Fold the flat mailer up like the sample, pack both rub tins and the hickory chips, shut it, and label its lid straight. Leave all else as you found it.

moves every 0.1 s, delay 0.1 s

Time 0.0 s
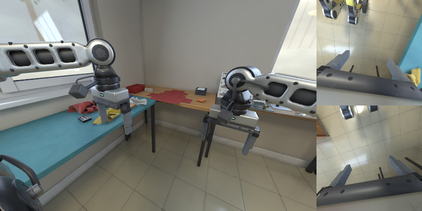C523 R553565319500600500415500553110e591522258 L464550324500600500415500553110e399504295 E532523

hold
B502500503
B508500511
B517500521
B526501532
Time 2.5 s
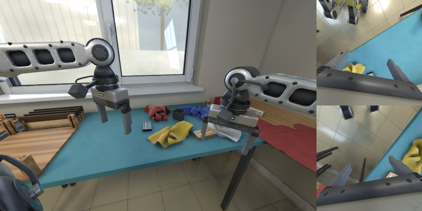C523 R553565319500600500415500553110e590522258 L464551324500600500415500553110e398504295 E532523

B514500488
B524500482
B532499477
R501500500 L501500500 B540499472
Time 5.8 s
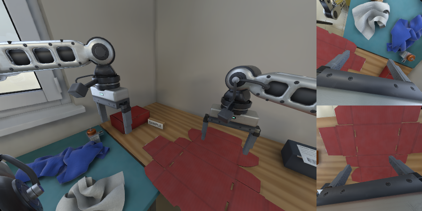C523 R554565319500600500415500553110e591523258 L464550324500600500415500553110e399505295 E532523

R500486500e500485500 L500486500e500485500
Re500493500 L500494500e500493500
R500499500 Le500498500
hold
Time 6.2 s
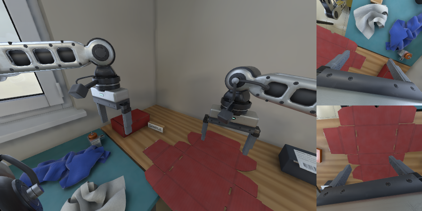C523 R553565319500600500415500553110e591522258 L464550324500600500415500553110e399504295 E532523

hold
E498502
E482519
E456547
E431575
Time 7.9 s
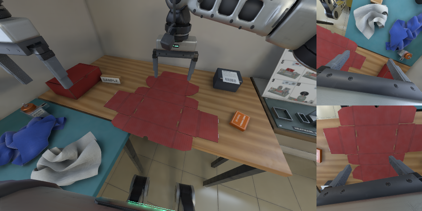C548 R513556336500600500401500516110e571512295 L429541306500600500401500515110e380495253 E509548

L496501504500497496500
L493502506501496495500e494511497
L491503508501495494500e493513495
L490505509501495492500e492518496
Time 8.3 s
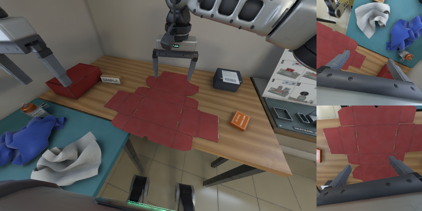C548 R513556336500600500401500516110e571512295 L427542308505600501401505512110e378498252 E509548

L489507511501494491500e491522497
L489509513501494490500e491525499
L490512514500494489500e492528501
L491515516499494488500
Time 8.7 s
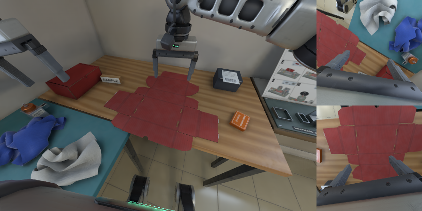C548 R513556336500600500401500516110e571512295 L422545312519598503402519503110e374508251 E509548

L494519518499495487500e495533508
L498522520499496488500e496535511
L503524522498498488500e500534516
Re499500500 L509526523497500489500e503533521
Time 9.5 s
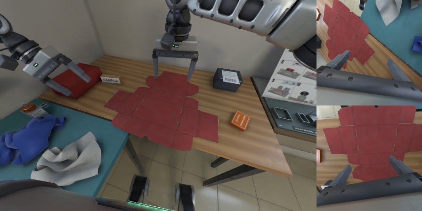C548 R513556336500600500401500516110e571512295 L426564331551586498414551495110e375536266 E509548

L535522524498508499500e521513537
L536519524498508502500e524506538
L536516523500509505500e525499536
L535513521501509506500e527492536
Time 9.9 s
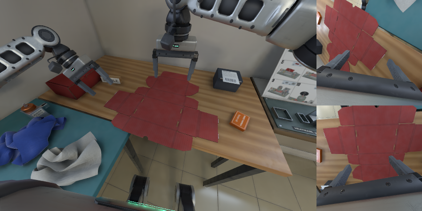C548 R513556336500600500401500516110e571512295 L441575342552585489415553502110e385542283 E509548

L532510520502509508500e528489533
L527506519503509510500e528486529
L523503518504508512500e528482526
L518500518506507513500e527479523
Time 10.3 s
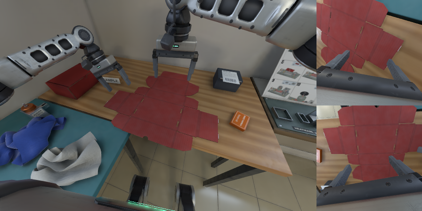C548 R513556336500600500401500516110e571512295 L455579351539591484410542516110e397537298 E509548

L514497518506506513500e525477519
Re500499500 L510494518506505512500e524478515
L507492517507505511500e521478511
L504491515506504511500e519480508
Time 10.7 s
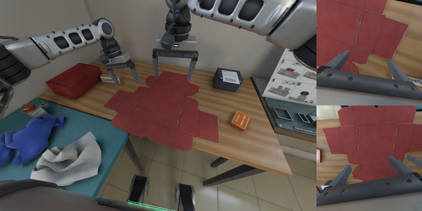C548 R513556336500600500401500516110e571512295 L462578359519598489406521528110e409528307 E509548

L502490514506502510500e516484506
L501491512505502508500e513487504
L500493509504502506500e510490503
L500495506503501504500e506492501
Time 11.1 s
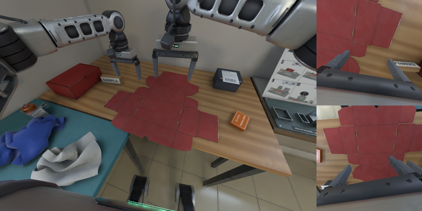C548 R513556336500600500401500516110e571512295 L463574366504600497406505533110e416520310 E509548

L500497503
hold
hold
R503502500500500500460 L500501500500500500460
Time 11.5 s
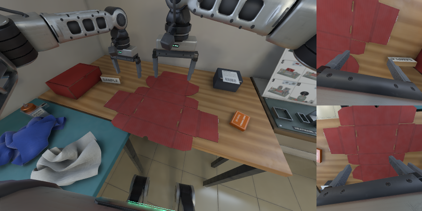C548 R513556336500600500401500516110e571512295 L463572367500600500406500534110e418518310 E509548

R519513499500503500460 L499505500500500500460
R537525498500506500460 L499509500500500500460
R545530497500506500460 L500512500500500501460
R546530497500506500460 L500512500500500501460
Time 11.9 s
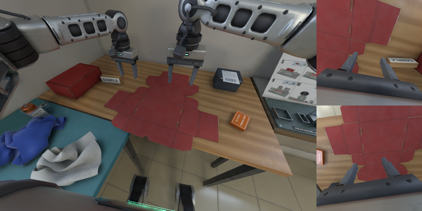C548 R524563336500600500402500521055e579515294 L463575367500600500406500534051e418519310 E509548

R545530497500506500460 L500512499500500500464
R545530498500506500500 L500511500
R544529498500506500500 L500510500
R540526497500506500500 L500510500
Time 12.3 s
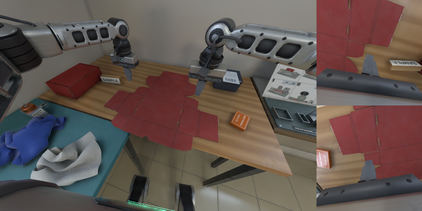C548 R544577335500600500405500530000e595522287 L463580367500600500406500534000e418521311 E509548

R524516498
R508505500
R500500500 L500500500
hold
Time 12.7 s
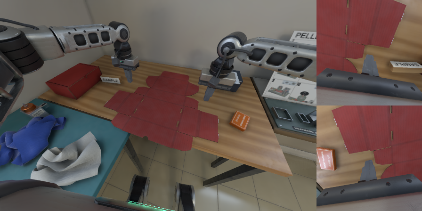C548 R553582334500600500406500534000e603526282 L463582367500600500406500534000e418523311 E509548

R500503500499501500500 L501503500
R498521501 L502521499
R497538502 L503538499e503514502
R497536502 L503537499
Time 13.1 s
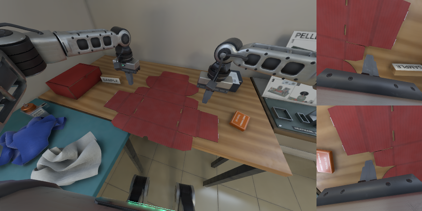C548 R552589334500600499406500535000e602528282 L463589367500600500406500534000e418524311 E509548

R498524500 L502524499
R499512500 L500512500
L500504500
hold
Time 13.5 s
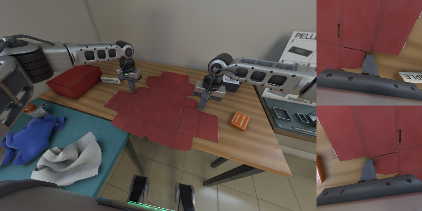C548 R551597335500600500406500535000e601533283 L464597367500600500406500534000e419529312 E509548

R500503500
L501502500
R497502501 L503501499
R495500502 L506500498
R495499502 L506499499
R497497501 L503497500
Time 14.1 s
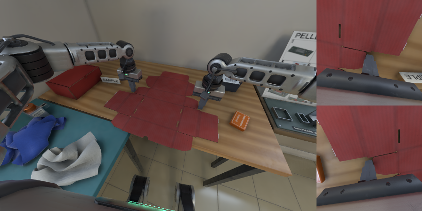C548 R551597335500600500406500535000e600533284 L465597366499600500406499534000e420529312 E509548

R498492501 L502492499
R497486501 L503487499
R495483502 L505483498
R493481503 L508481497
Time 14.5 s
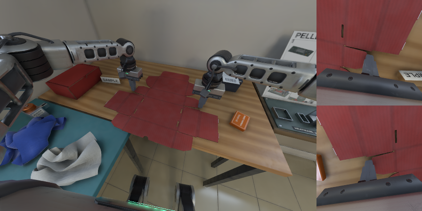C548 R550594335500600499406501535000e600532284 L465595366499600500406499534000e420528312 E509548

R490481504 L511481496
R490484503501500501500 L511484496499501498500
R500493499502500505500 L500494500498501494500
R511504495504500509500 L488505505497500491500
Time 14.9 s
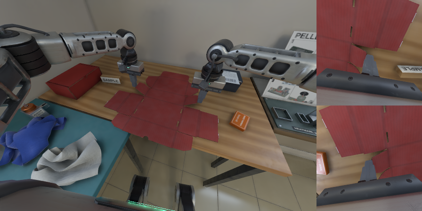C548 R547587336500600500406500535000e598529286 L468587365500600500406500534000e420525312 E509548

R514516495505500512500 L486516506496500489500
R509522497504499512500 L491522503496500488500e490514496
R503519499503500508500 L497520501497500491500
R497512501502500504500 L502512499498500496500
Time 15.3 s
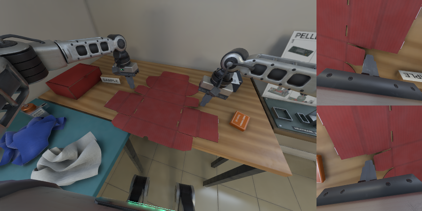C548 R552593334484599506408483534000e608534277 L464593367516599494407517534000e415530310 E509548

R494505502500500502500 L507505498
R493499503500500501500 L508500497500500499500
R492491503501500503500 L508490497499500496500
R490483504502500506500 L509482496498500494500
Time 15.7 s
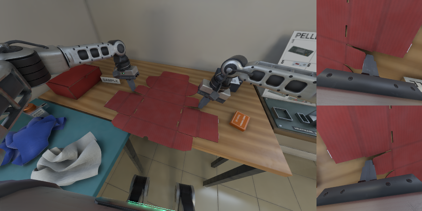C548 R550596335480598507408479534000e608536277 L466596366520598493408521534000e416532310 E509548

R485479505503500509500 L515480494497500492500
R480481507504500510500 L520482492496500491500
R476485509504500510500e497499503 L524486491496501490500
R475489509504500509500e494500506 L525489491497501491500
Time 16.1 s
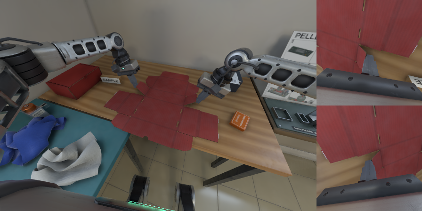C548 R544588337469594511411467533000e608535277 L472588364531595489411533532000e415531310 E509548

R474493510503500506500e490499510 L526494490498500494500
R474499509e485500514 L526499490
R475505509e483504514 L525505491499500499500
R477510509e483505513 L523510492
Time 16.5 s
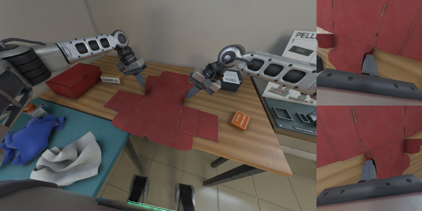C548 R533584341461591514415458532000e604535281 L483585359539591486415541532000e417531311 E509548

R480516508 L520515493
R484518506 L516518494e506505501
R490517504 L510517496
R495514502 L505513498
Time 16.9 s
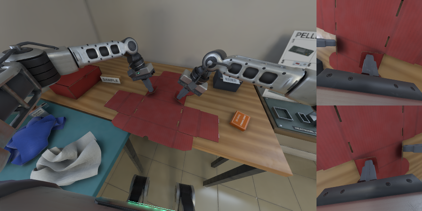C548 R524590345461591514415458532000e596537286 L492591356539591485415542531000e421533312 E509548

R498509501 L502509499
R499505500 L501506500
hold
R500501500 L500501500
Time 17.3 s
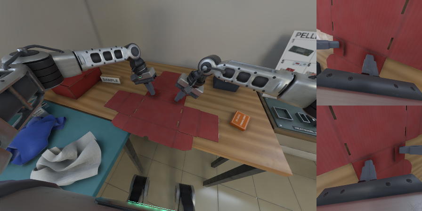C548 R522594345461591515415458531000e595539287 L493594356539591485415542531000e422535312 E509548

R503493499 L497493501
R508483497 L492483503
R517477494 L483477507
R524478491 L476478510
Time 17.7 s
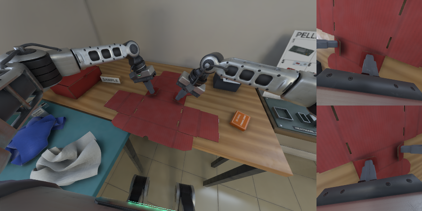C548 R524590345461591515415458532000e597538286 L492591356539591485415542531000e421533312 E509548

R529486489 L471486511
R532494486 L466494510
R533498475498500496500 L458498502502500504500e477493490
R533499463496500492500 L451499493503500508500e469489486
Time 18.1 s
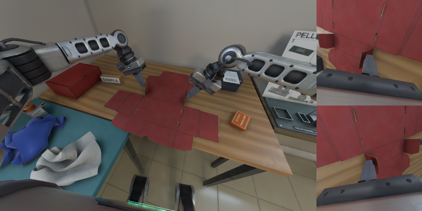C548 R536584340461591515415458532000e606535278 L479584361540591485415542531000e415531310 E509548

R533502457496500489500 L447502489504500512500e469489482
R534507456494500486500 L446506489505500514500
R534508456493500484500 L446508489506500516500
R533510457494500483500 L447510489506500516500
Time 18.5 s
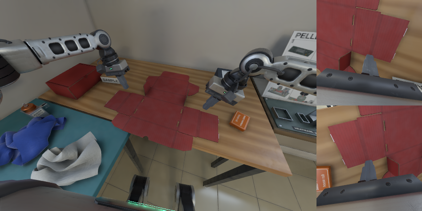C548 R551585322476597509409474534000e616532267 L456586357524597491409525533000e402528302 E509548

R529516462494500485500 L454515490505500515500
R523521468495500488500 L463520491504500513500
R512522482497500492500 L479522495502500507500
R502519495 L495519498
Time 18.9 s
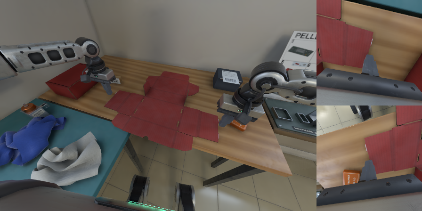C548 R564592305497600501406497535000e621531259 L436592352502600500406502535000e393528295 E509548

R499512500 L501512500
L501504500
hold
hold
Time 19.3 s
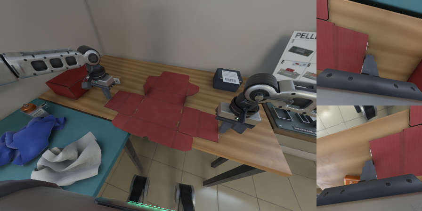C548 R565597304500600500406500535000e621533260 L434597352500600500406500534000e392530294 E509548

R497500501 L504501498
R495500502 L507501498
R496500502 L506500498
L503500499500500500500
R498498501 L502499499
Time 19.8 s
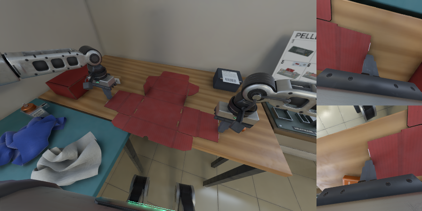C548 R563597304501600500406501535000e620534261 L436597351500600500406500534000e393530295 E509548

R498496501 L502496499
R498491501e499499501 L502491500e500493500
R497486501e500492501 L503486499
R496479501 L505479499
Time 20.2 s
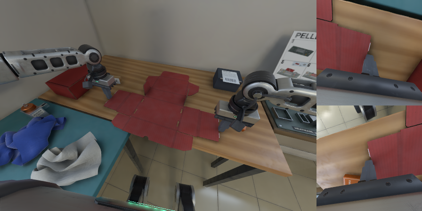C548 R563595304501600500406501535000e620533261 L436596351499600500406499534000e393528295 E509548

R493473502 L508472498
R490469504 L511468496
R486467506 L514467495
R483468507 L517468494
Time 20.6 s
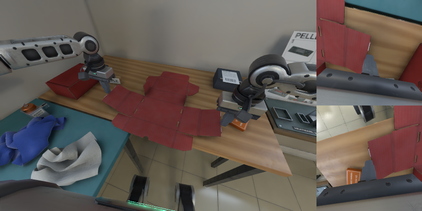C548 R561585305501600500406501535000e619528263 L438585350499600500406499534000e393525294 E509548

R481470507 L520470493
R479473508 L522472493
R481479507 L520478493
R497496501 L503496499e501495500
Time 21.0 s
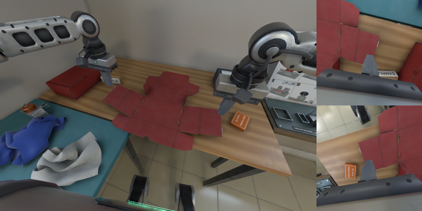C548 R553571308501600500406500535000e614523270 L446572347500600500406500535000e395520296 E509548

R515514495 L485514505
R528527490e520511474 L472526510
R532529488e520510470 L468530512
R521519491 L478519508
